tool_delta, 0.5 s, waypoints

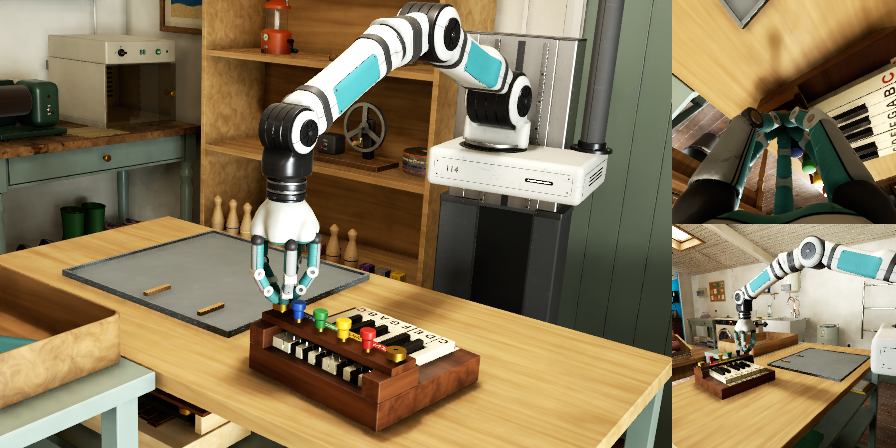R -59 439 1189, 0 100 -1, 78 0 -62, 8, tips 0 -13 147, 11 -4 146, 7 9 146, -7 10 146, -12 -4 146. Base. Camera 1358, 1 26 96, 100 -5 0

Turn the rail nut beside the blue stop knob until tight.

R501500510500500622501t500501500i501501501m499501501r499500500l499499501 B500500500
